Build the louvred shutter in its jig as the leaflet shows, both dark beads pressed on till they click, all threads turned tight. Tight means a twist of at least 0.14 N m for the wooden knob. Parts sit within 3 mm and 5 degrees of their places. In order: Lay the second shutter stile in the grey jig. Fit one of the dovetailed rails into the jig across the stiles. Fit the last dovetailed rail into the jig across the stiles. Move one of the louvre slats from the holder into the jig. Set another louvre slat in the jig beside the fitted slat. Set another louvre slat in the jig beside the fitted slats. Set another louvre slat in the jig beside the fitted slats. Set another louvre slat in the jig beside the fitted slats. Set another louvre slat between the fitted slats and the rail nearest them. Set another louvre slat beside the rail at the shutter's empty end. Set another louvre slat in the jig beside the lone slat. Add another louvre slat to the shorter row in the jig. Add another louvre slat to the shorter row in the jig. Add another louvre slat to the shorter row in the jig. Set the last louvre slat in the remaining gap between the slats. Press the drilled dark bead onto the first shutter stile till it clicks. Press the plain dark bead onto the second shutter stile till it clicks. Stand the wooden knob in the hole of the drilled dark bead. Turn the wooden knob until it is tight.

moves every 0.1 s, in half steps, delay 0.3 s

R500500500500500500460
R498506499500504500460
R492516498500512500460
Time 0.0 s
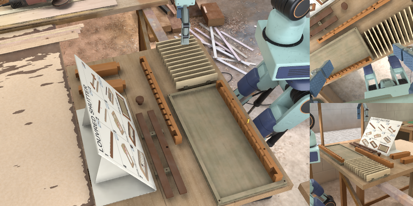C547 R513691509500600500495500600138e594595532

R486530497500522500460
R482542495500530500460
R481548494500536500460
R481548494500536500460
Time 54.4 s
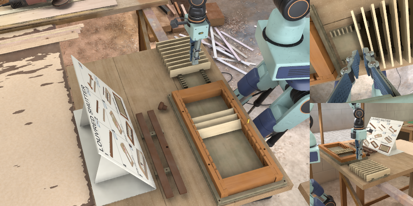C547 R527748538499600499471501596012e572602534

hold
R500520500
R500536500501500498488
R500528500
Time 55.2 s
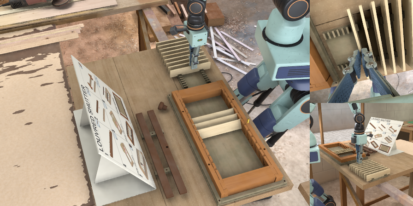C547 R527754538500600500470500595005e566605533

R500500500
R500490500
R500474500
R502458501
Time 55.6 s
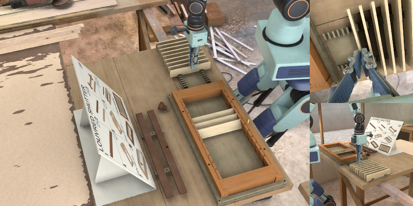C547 R527754538500600500470500595004e566605533

R502448496498500499500
R506450472489500496500
R512460445477500492500
R517480427469500490500
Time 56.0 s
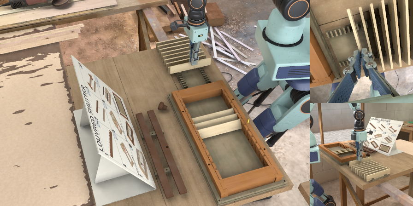C547 R527747538500600500470500595004e571603533

R518498417463500489500
R520508413461500488500e466514511
R519506415463500489500
R519506415463500489500
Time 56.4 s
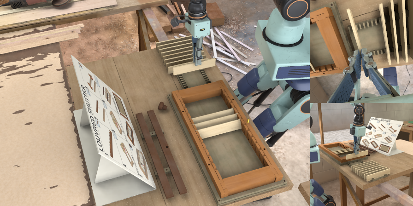C547 R530740526505598483471518594004e578600536

R518506417463502489500
R518508414460502490500
R517510418465500490500
R516520433476500494500
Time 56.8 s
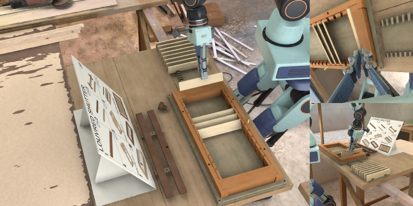C547 R534742507514590458473545585004e570603538

R513528455489502496500
R510520478494502499500
hold
R500500500500500500500
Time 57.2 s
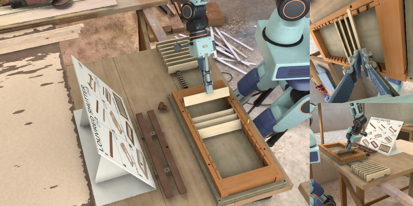C547 R538745492519578440477563574004e559609542

hold
hold
R501504498
R501508494
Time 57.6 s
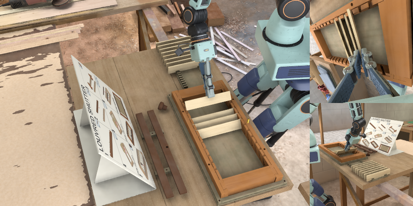C547 R538747490519577439477564573004e556611542

R501510494
R501514494
R504520489
R506526481
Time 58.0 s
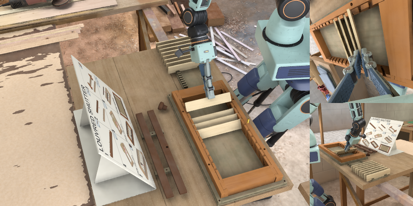C547 R539748489519577439477564573004e556612542

R508530477502500501500
R508528477
R505516487
R502506496
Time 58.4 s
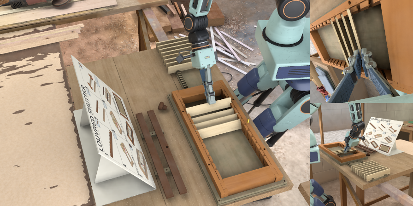C547 R540753486519577439477564573004e552615542

hold
hold
R500500500500500500510
R500500500500500500506
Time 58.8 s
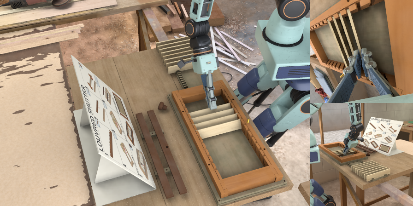C547 R540756483519577439477564574004e549618542

hold
hold
hold
hold
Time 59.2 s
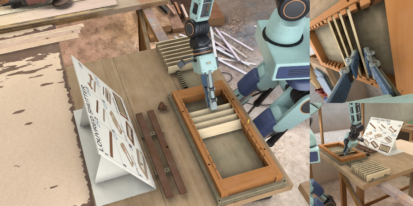C547 R540756483519577439477564574016e549618542

R496490507
R493474521
R486464547506500501500
R479460575518500505500
R477468592526500510500
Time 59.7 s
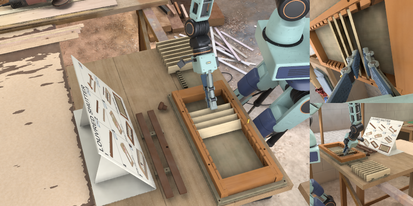C547 R540755484519577439477564574012e549617542

R475478600533500511500
R474488602535500510500
R474490602538500510500
R474488605538498510500
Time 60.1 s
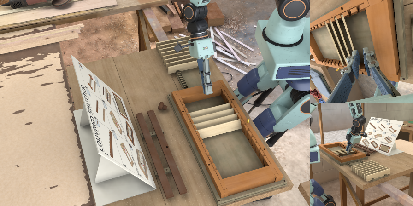C547 R537748496516582446476557579012e561608541

R474488602537498511500
R474494602537500511500
R474500602539500512500
R478516581531500510500
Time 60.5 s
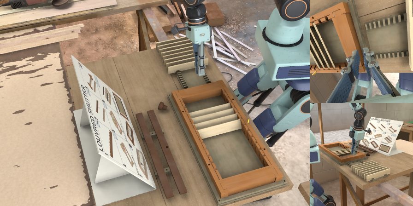C547 R531744521508596472472529591012e571602538

R488536546518500505500
R496538520510500503500
R499520506
hold
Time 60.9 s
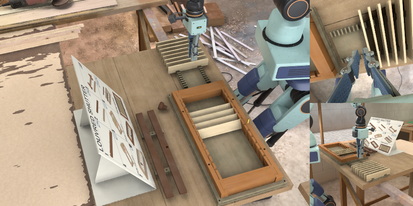C547 R526744541500600496471504596012e574601535

R500500500
hold
R500510500501498498500
R500530500
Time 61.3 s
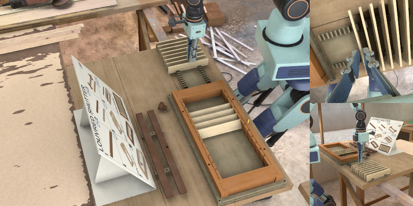C547 R525749544499600500471500596012e569603534

R498534499500500500488
hold
hold
hold
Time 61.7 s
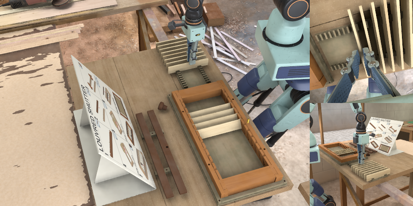C547 R525753544500600501470499595012e566605534

R500500500
hold
R500494500
R500480500
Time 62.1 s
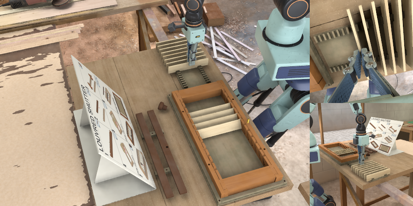C547 R525754544499600501470499595004e565606534

R500464500
R500452500
R503450486493500496500
R510456457482500492500e535484508
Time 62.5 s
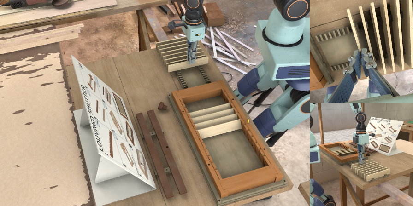C547 R525751544499600500470499595004e566605534

R514470437473500492500e516492509
R517490423466500491500e494502515
R520504418463500489500
R518508417461500488500
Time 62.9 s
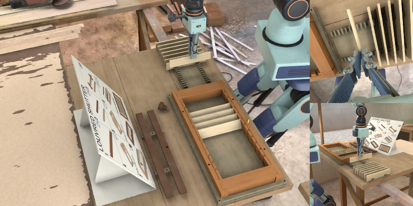C547 R527741538502600492470508595004e575601535

R518506417461500488500
R518506417463500489500
R518506417463500489500
R520508418463500489500
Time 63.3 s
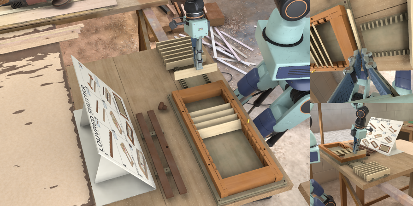C547 R531741521511594466472535589004e572602538

R517516427471502491500
R514526446482502495500
R511524467492500498500
R505514487
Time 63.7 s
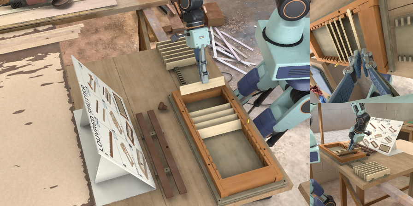C547 R535743503518580443476559577004e563607542

hold
hold
hold
R502504496
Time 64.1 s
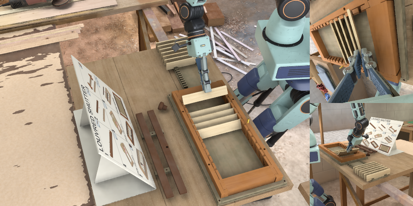C547 R536747497519577439477564573004e556612543

R502508492
R502510492
R501514494
R504520489
R506526481
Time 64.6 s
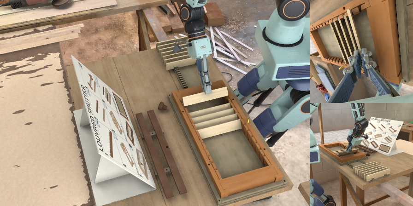C547 R537748495519577439477564573004e555612543

R508528477
R508526477
R503516486
hold
